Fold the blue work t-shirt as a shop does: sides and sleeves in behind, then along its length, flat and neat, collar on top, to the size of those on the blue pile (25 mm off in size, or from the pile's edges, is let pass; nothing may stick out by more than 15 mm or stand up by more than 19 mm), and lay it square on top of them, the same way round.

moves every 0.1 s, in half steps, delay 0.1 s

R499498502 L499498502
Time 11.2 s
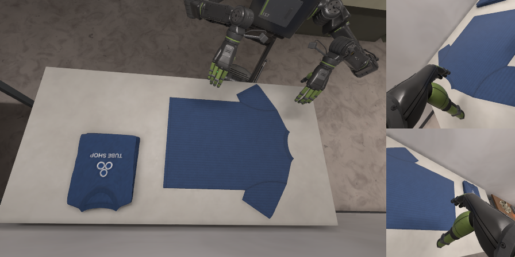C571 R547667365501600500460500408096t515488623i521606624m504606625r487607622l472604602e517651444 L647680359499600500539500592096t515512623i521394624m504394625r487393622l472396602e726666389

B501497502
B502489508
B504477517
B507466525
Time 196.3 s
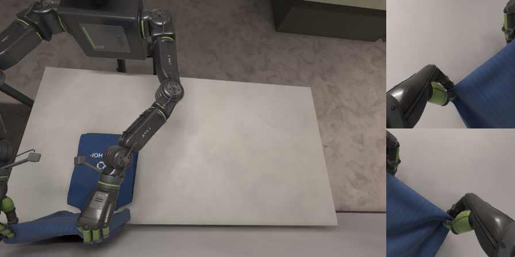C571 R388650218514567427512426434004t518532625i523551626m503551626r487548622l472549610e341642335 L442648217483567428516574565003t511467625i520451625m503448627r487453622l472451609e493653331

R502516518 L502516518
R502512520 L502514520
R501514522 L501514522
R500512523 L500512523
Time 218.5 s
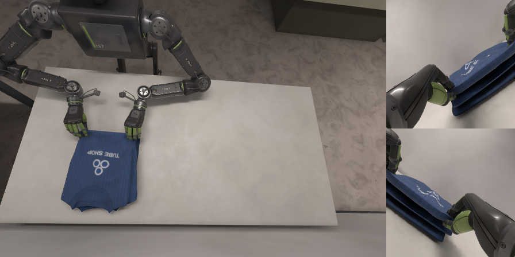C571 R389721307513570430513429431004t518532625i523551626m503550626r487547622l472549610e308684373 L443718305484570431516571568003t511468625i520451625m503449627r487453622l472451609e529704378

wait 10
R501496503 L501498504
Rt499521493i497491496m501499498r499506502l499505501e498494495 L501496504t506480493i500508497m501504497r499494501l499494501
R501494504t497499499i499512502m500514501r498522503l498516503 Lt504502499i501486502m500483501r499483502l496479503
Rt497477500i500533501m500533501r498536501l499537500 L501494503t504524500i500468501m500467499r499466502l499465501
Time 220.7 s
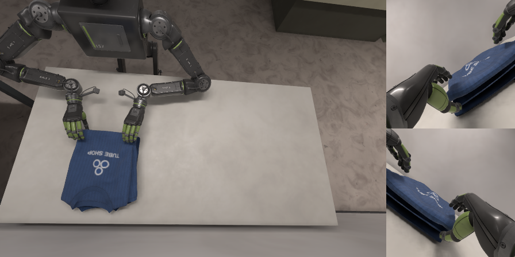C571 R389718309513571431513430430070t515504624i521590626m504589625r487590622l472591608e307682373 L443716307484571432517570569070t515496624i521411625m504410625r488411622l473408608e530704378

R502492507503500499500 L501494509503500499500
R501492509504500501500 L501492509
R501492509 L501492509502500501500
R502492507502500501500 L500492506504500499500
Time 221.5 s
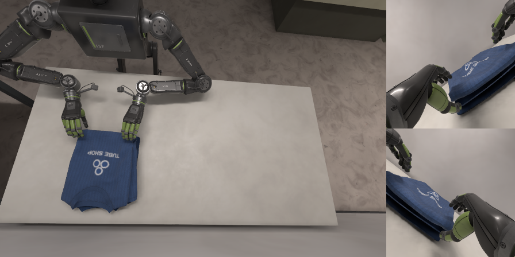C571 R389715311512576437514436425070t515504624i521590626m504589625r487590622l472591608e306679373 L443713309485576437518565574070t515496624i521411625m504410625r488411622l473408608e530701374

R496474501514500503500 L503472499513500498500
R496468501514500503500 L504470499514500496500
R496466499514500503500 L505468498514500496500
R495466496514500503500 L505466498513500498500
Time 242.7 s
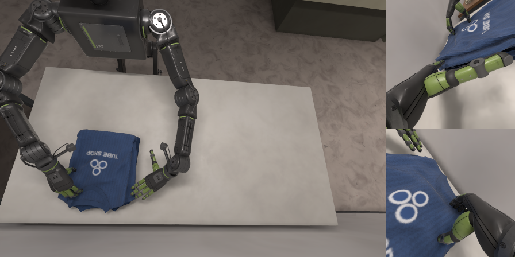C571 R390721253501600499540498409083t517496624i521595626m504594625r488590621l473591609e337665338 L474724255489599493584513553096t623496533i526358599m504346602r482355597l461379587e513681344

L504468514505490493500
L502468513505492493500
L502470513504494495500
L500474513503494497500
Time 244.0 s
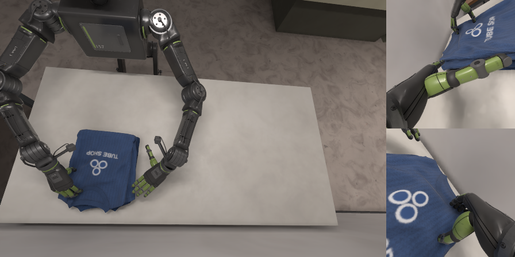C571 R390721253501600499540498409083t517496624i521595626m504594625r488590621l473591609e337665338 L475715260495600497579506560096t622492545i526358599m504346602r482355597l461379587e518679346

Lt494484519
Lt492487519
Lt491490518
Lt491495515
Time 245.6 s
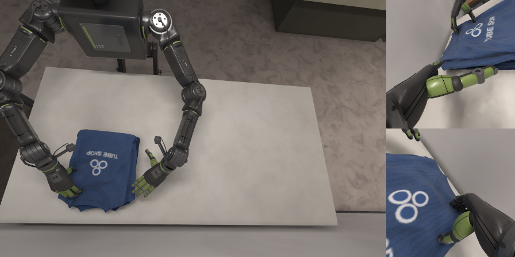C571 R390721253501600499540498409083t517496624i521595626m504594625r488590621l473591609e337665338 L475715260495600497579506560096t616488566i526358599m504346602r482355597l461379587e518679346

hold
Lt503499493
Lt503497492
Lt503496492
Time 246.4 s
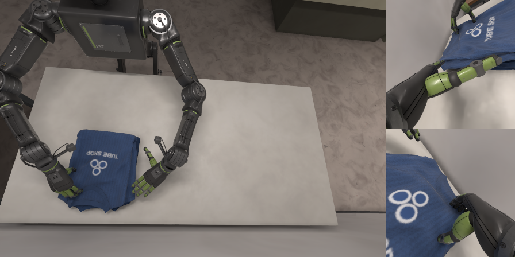C571 R390721253501600499540498409083t517496624i521595626m504594625r488590621l473591609e337665338 L475715259495600497580506560096t622484548i526358599m504346602r482355597l461379587e518679346

L498510487497504501500
L498512482497504503500
L500514483496504505500
L500516483496506505500
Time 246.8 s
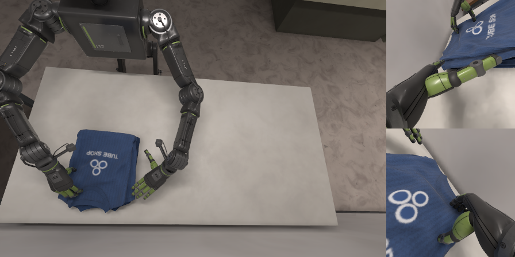C571 R390721253501600499540498409083t517496624i521595626m504594625r488590621l473591609e337665338 L475718256493600495581509558096t622484548i526358599m504346602r482355597l461379587e514679343

L498516482496506505500
L497518484496506505500
L496520486496506505500
L498520489496506505500
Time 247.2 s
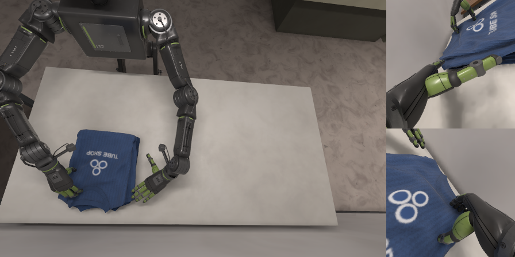C571 R390721253501600499540498409083t517496624i521595626m504594625r488590621l473591609e337665338 L474723251488599493583514553096t622484548i526358599m504346602r482355597l461379587e507678340

L496520492496506505500
L495520496
L492522499497500501500
L491520501
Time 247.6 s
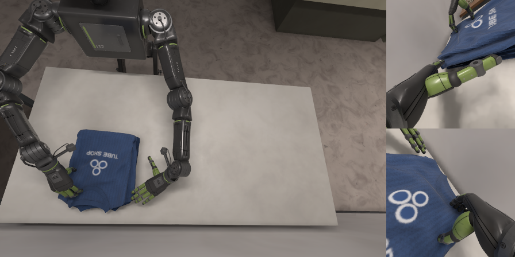C571 R390721253501600499540498409083t517496624i521595626m504594625r488590621l473591609e337665338 L473728249486599491584517551096t622484548i526358599m504346602r482355597l461379587e502677338

L492520504499500504500
L491516501
L489512502497500501500
L486504504497500501500
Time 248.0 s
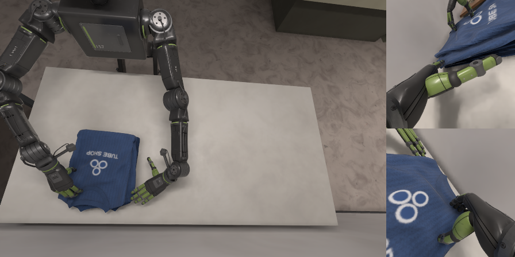C571 R390721253501600499540498409083t517496624i521595626m504594625r488590621l473591609e337665338 L471732249484598490584519551096t622484548i526358599m504346602r482355597l461379587e498677337

L488504504499500504500
L484504503
L482502504499500502500
L481502506
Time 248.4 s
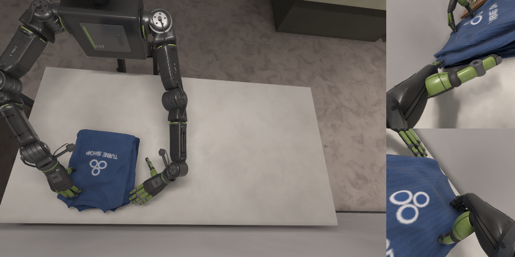C571 R389722253501600499540498409085t515495624i521595626m504594625r488590621l473591609e337665338 L469733248481597489583523551096t622484548i524358599m503346601r482355597l461379587e497678337

L482502509498502499500
L480502508498502499500
L481504506500502500500
L481504506500502500500
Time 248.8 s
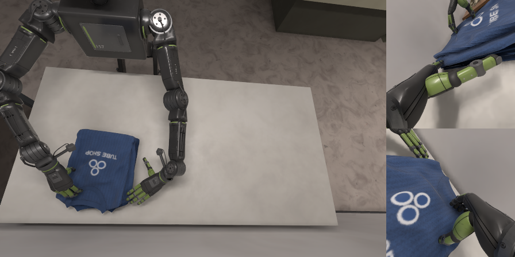C571 R389722253501600499540498409085t514495624i521595626m504594625r488590621l473591609e337665338 L466733248479597487582525551096t622484548i524357598m503345601r482355597l461379587e498681338

L481504506
L485504505501502498500
L485504505
L487504506501502498500
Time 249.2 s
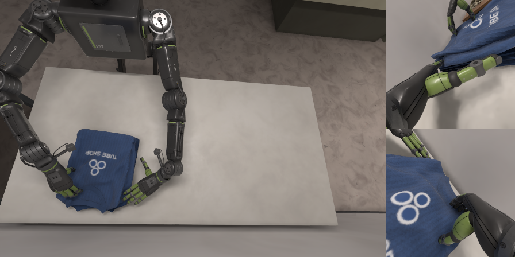C571 R389722253501600499540498409085t514495624i521595626m504594625r488590621l473591609e337665338 L462733248477596486582526550096t622484548i525357598m504345600r482355597l461379587e497682338

L487504506
L489502507
L492502506501500498500
L494502504
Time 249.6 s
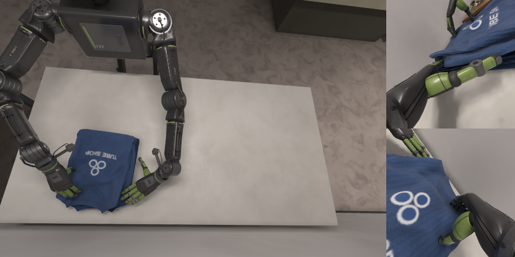C571 R389722253501600499540498409085t514495624i521595626m504594625r488590621l473591609e337665338 L460734248477596486582527550096t622484548i525357598m504345600r482355597l461379587e497683339

hold
hold
hold
L500498506
L501496504
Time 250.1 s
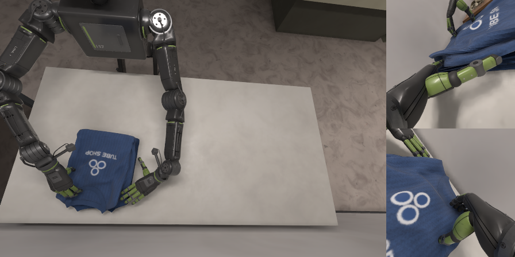C571 R389722253501600499540498409085t514495624i521595626m504594625r488590621l473591609e337665338 L460733249477596486582527550096t622484548i525357598m504345600r482355597l461379587e497683339

R502498501 L501494504
L501492504
R501496503 L501490504
R501494503 L501488503
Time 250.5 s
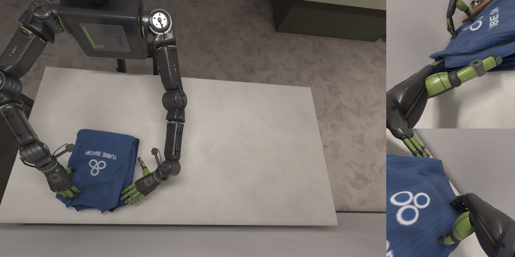C571 R389721253501600499540498409085t514495624i521595626m504594625r488590621l473591609e337665338 L460732249477596486582526550096t622484548i526358599m504346601r482355597l461379587e498683339

R502492501 L503486503
R502492501 L505486504
R501490503 L509486505501500498500
R501488504 L515486505501498496500
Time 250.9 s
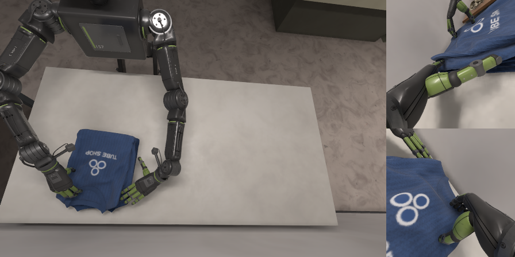C571 R390720253501600498541498409083t514497624i521595626m504594625r488590621l473591609e336664338 L461730249478597487583525550096t622484548i526358599m504346602r482355597l461379587e499683339

R499486502t501497500i500504500m500505500r500509500l500508497 L521484505501498496500
R499484502 L526486509503498497500e522490504
R501482503r500508500l500507497 L526484511503496497500e528492506
R501482504t500499500 L523482512501496496500e526498509
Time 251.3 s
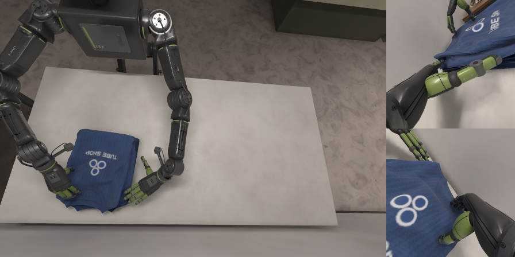C571 R390717253501600498540498409090t515494624i521599626m504599625r488599622l473597606e336663338 L467728250481598488582522553096t622484548i526358599m504346602r482355597l461379587e505682341

R501480504 L516480516501494498500e529506514
R498478506498502499500 L510476520501490498500
R497474509496504499500 L505470523501486498500
R495472515494504498500 L500466523503484499500
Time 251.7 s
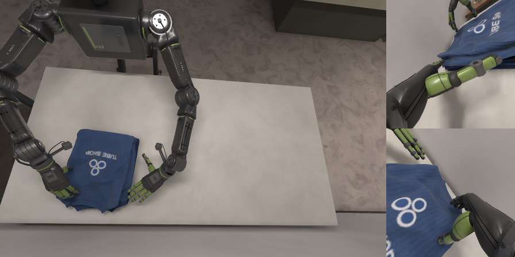C571 R389713254502600497539497408090t515494624i521599626m504599625r488600622l473599605e334661339 L469723254484598488578520559096t622484548i526358599m504346602r482355597l461379587e514684345

R493470519494504498500 L498464525503484499500
R493470521496504499500 L497462527501484498500
R490470522496504499500e480486510 L495460526501484498500
R490472522496506499500e479486512 L494460523503484499500
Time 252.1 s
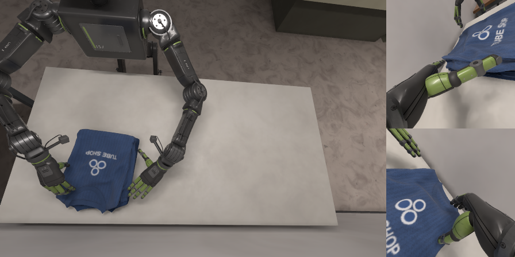C571 R388707258503600493536493407090t515494624i521599626m504599625r488600622l473599605e328659342 L469715259487598487571519568096t622484548i526358599m504346602r482355597l461379587e521683350

R490472522494506498500e479486512 L492460523502482501500
R492474523494504498500 L488462521500478500500
R491476525496504499500 L486464523498476499500
R491474525496506499500 L481460523497478501500
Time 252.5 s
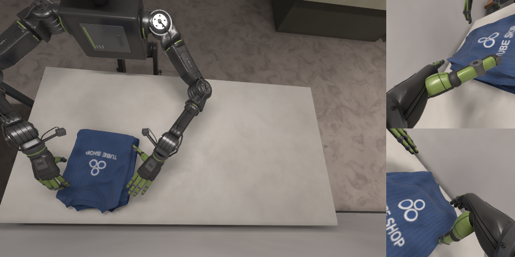C571 R386701262503599489532488406090t515494624i521599626m504599625r488600622l473599605e323656345 L466707263489598485559519579096t622484548i526358599m504346602r482355597l461379587e526682352

R489476526494506498500 L479464524499478502500
R491478526494506498500 L475464523499478502500
R488480528496506499500 L473464522500480500500
R488480528496504499500 L471466522500482500500
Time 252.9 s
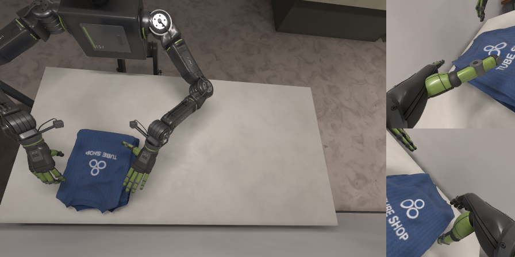C571 R384697267504599485527484405090t515494624i521599626m504599625r488600622l473599605e318655349 L461700268491598482545520587096t622484548i526358599m504346602r482355597l461379587e526681352

R491480526496504499500 L471468522500482500500
R491480525496504499500 L472468520500482500500
R491482525496504499500 L474468519497484501500
R492484523496504499500 L474472519497486501500
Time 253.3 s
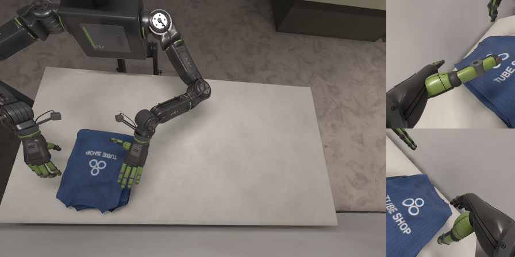C571 R381693272504598481524481405090t515494624i521599626m504599625r488600622l473599605e314655353 L455693272493598480533521592096t622484548i526358599m504346602r482355597l461379587e523680349

R494486523 L475476517500486500500
R495488520498502499500 L478478514500488500500
R496492511 L488486509
hold
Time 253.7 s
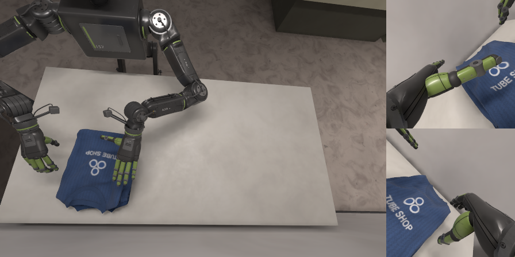C571 R380691276505598480522479405090t515494624i521599626m504599625r488600622l473599605e312654355 L451689275495598479525521594096t622484548i526358599m504346602r482355597l461379587e519679346

hold
hold
hold
hold
hold
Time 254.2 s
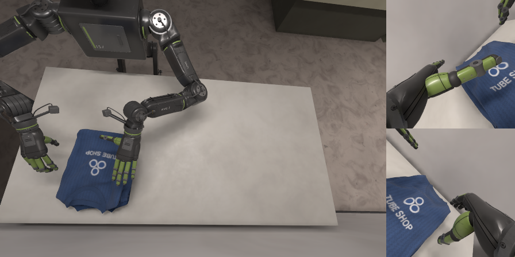C571 R380691276505598480522479405090t515494624i521599626m504599625r488600622l473599605e312654355 L451689275495598479525521594096t622484548i526358599m504346602r482355597l461379587e519679346

L503498503
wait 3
Lt499502504i500501501m500501501
Lt488514528i499509509m500507507r501502503
Lt465524551i497520517m500519515r502511511l502502502
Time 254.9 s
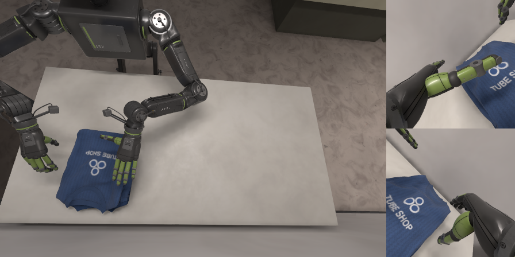C571 R380691276505598480522479405090t515494624i521599626m504599625r488600622l473599605e312654355 L451689275495598480525521594096t619489557i526362603m504348604r482356598l461379587e520679347

Lt437525559i496529519m500533519r503521517l505507508
Lt413514545i497521512m500533515r504526517l508512511
Li498515507m500523508r503519511l508512510
Li499507503m500514503r502515507
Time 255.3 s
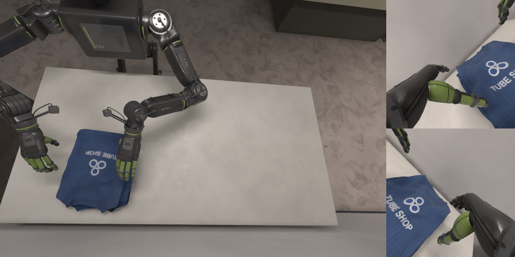C571 R380691276505598480522479405090t515494624i521599626m504599625r488600622l473599605e312654355 L451689275495598480525521594096t542514620i522389621m504383624r486380616l467388597e520679347

Lr501510504l504505503
Lt491499500
Lr500503501
Lt495500500l500501501
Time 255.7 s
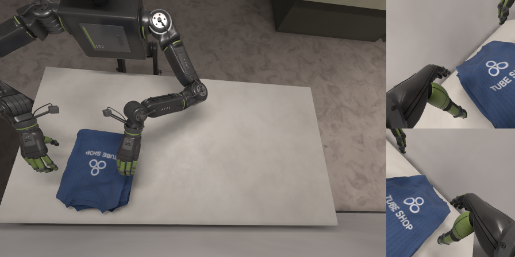C571 R380691276505598480522479405090t515494624i521599626m504599625r488600622l473599605e312654355 L451689275495598480525521594096t518512623i521394624m504393625r488392621l472396602e520679347

hold
Ll500500501
hold
hold
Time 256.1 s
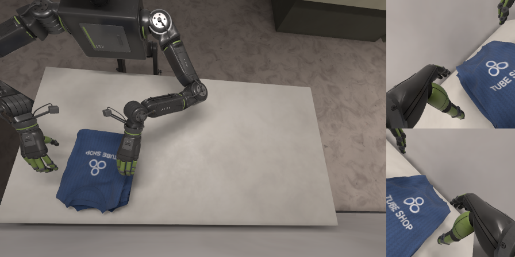C571 R380691276505598480522479405090t515494624i521599626m504599625r488600622l473599605e312654355 L451689275495598480525521594096t515512623i521394624m504393625r487393622l472397603e520679347

hold
Ll500498499
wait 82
R492500497496498499500t500507500i500495500m500494500r500494500l500495502 L506502496497502501500t500489502i500508502m500506500r500506500l500504502
R485504495494494498500t500513500i500489500m500488500r500488500l500490504 L512506491495506502500t500483502i500517502m500513500r500512500l500509505
R479510493494492498500t500513500i500490499m500488500r500488500 L515510488495508502500t500485501i500515501r500512500
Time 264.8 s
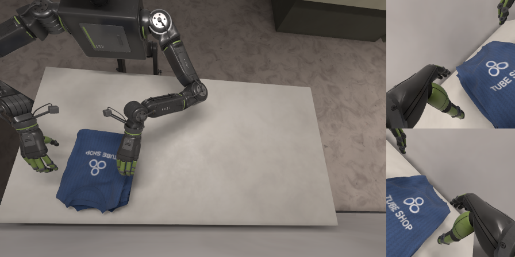C571 R379691275505597478524478405082t515498624i521596626m504596625r488596622l473596607e310655357 L452690274494597478526522594093t515506624i521399625m504397625r487397622l472398604e521680348

R476512489494492498500t500512500i500490499m500488500r500488500l500490502 L515510486495508502500t500489500i500510500m500512500r500512500l500506503
R475512487492490497500t500505500i500490500m500495500r500495500 L518510485492510504500t500490500i500510500m499512500r500512500l501509503
R475512487491490497500t500505500i500494500m500495500r500495500l500495500 L519512483490510503500t500495500i500509500m499512500r500512500l501510502
R473514486491488495500t500501500i500499500m500499500r500496500l500497500 L519514483490512503500t500495500i500503500m500505500r500505500l500508501
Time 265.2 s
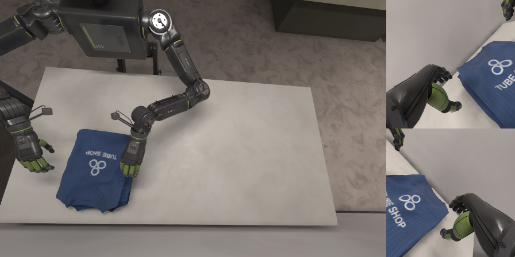C571 R374694272509596474530473409057t515511624i521582625m504583625r488583622l473584609e307657361 L455693270490596474532528591060t515490625i521416626m504414625r488413622l473410609e524681351

R473514486491488495500t500509500i500497500m500497500r500497500 L517516483492512504500i500503500m500505500r500505500l500506500
R474516484491488497500t500502500i500498500m500499500 L518516479490512505500
R474516484491486497500t500510499i500493500m500496500 L516516478490514505500i500502500m500501500
R474518482491486497500t500498500i501500500m500499500e495498507 L516520478490514505500t500492499i500505499m500502499
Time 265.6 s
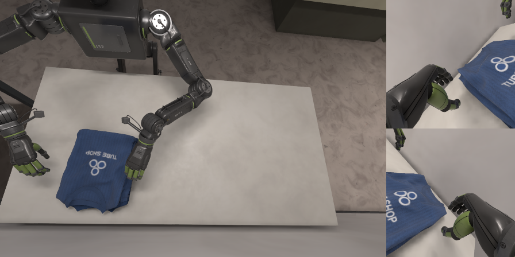C571 R368698268515594469537466414048t515516624i521579625m504580625r488580622l473582609e305659364 L459696265485594469540535585052t515487625i521421626m504420626r488420622l473417609e527683354

R477520481489486496500i500501500 L514520477490514505500t500498500i500502500m500501500
R479518480489486496500 L512520479490514505500i500499500
R481520481491486495500 L509520480490514505500t500503500
R484518479489486494500 L510520478489514507500
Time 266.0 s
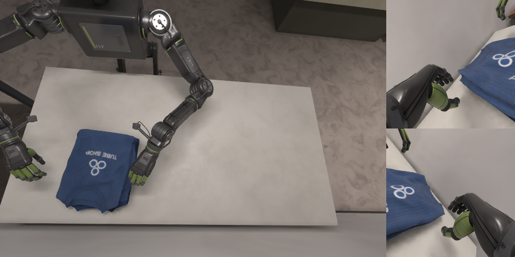C571 R363702264521591464545458421049t515515624i521579625m504579625r488580622l473582609e305659364 L461701260478591464548542577048t515484625i521422626m504421625r488420622l473418609e528684356

R486518478489486494500 L508520477491514507500
R488520479491486495500 L505520479491514507500
R488520479492486493500 L505520479491514507500
R490520481490486492500 L505520479491514507500
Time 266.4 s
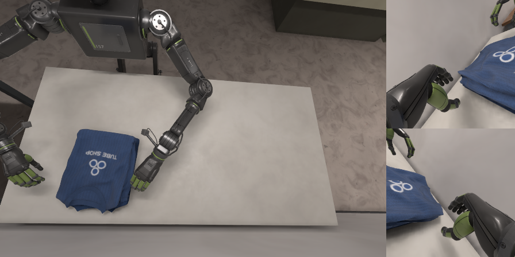C571 R360707258530587461551451429049t515515624i521579625m504579625r488580622l473582609e309670363 L462706254469587461553550569050t515486624i521421626m504421625r488420622l473418609e526686355

R491518482490486492500 L505520479491512507500
R491518482491488495500 L503518480491512507500
R491518484493488495500 L503518480492512506500
R491516484493488495500 L500518481492512504500
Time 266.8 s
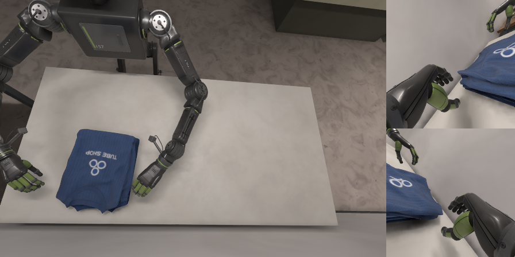C571 R358711254538583459555444438049t515515624i521579625m504579625r488580622l473582609e315680360 L462710249460582460556557560050t515486624i521421626m504421625r488420622l473418609e519690353

R492516487491488495500 L500516483494512504500
R496514488493490495500 L499514485494510504500
R495512490495492496500 L498514487494508504500
R497508490495492496500 L498512489494508504500
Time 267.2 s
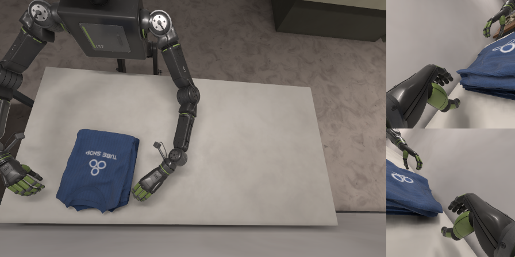C571 R356715250545579458557438446049t515515624i521579625m504579625r488580622l473582609e323683354 L462714244454579459559562553050t515486624i521421626m504421625r488420622l473418609e510692349

R496508492495494496500 L499508491494508504500
L499504496
R501500503500498500500
hold
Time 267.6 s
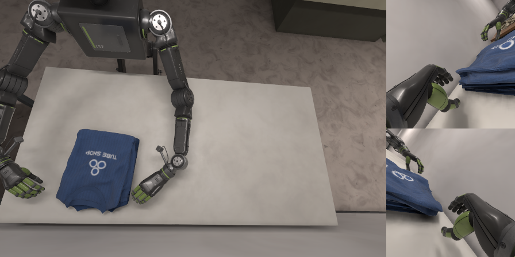C571 R356717249549576458557435450049t515515624i521579625m504579625r488580622l473582609e327684351 L461716242450576459559564548050t515486624i521421626m504421625r488420622l473418609e506691346

hold
Ri500501500
Rt515506501i501511500m500504501r500501500
Rt542528493i502533495m500521502r499511501l499504499
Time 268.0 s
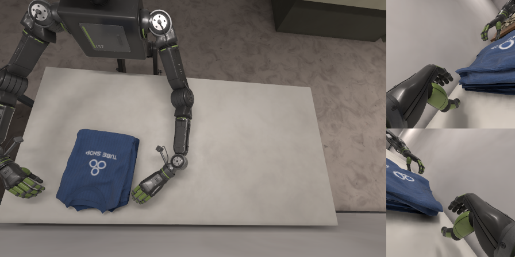C571 R356717249549576458558436450050t516515624i521580625m504580625r488580622l473582609e327683351 L461716242450577459559564548050t515486624i521421626m504421625r488420622l473418609e506691346

R501496503t552551477i504546485m500543497r498533497l496511497
Rt535566460i505548474m500560482r496549486l491528488
Rt502563456m500545481r496543482l489534479
Rt485541470i502515487m500523485r497531479l493524484
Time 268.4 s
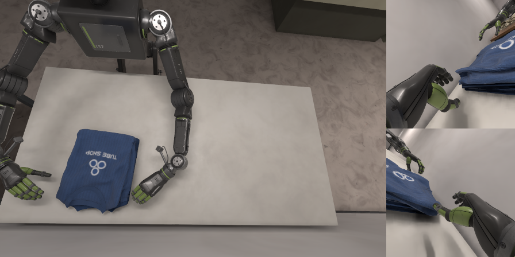C571 R356717249549577458558436450046t574574595i526634606m504636617r485623615l466603602e327683351 L461716242450577459559564548050t515486624i521421626m504421625r488420622l473418609e506691346

Rt488517488i501506494m500510491r499514489l497511491
Rt491505499m500507493r499507493l499505494
Rt516491500l499502497
Rt519490497
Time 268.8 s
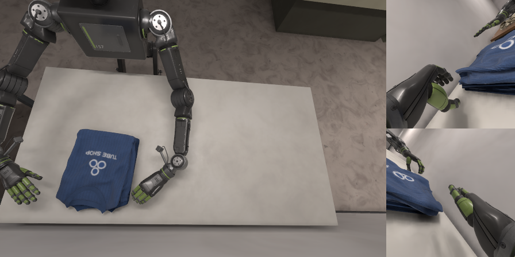C571 R356717249549577458558436450031t559602575i527643597m504652603r482644599l461621588e327683351 L461716242450577459559564548050t515486624i521421626m504421625r488420622l473418609e506691346

Rt520489496
Rt519488495
Rt518486495
Rt517485495
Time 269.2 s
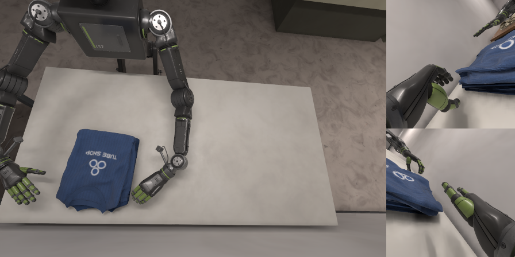C571 R356717249549577458558436450046t585587570i527644597m504653603r482645598l461620589e327683351 L461716242450577459559564548050t515486624i521421626m504421625r488420622l473418609e506691346

Rt516484494
Rt514483493
Rt513483493
Rt510484493
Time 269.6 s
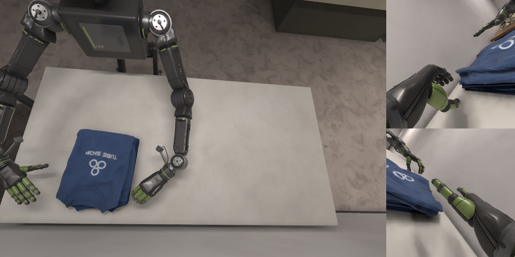C571 R356717249549577458558436450066t605567563i527644597m504653603r482645598l461620589e327683351 L461716242450577459559564548050t515486624i521421626m504421625r488420622l473418609e506691346

Rt508485494
Rt507484493
Rt506485494
R501498504t505486493
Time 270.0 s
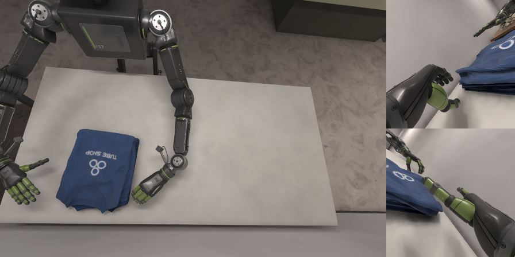C571 R356717249549577458558436450086t616548554i527644597m504653603r482645598l461620589e327683351 L461716242450577459559564548050t515486624i521421626m504421625r488420622l473418609e506691346

R497504509501500503500t505487493
R491510514504498506500t504486492
R488516517506496508500t503484493
R485518518506496508500t502480491
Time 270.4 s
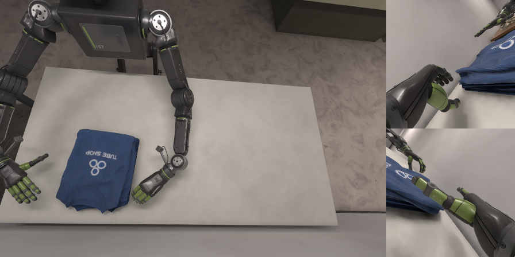C571 R354719251547579460560438449096t622531546i527644597m504653603r482645598l461620589e326683352 L461716242450577459559564548050t515486624i521421626m504421625r488420622l473418609e506691346

R484522520507496511500t501477490
R486522521509496512500t500481490
R486520521509494512500
R487520519509494512500
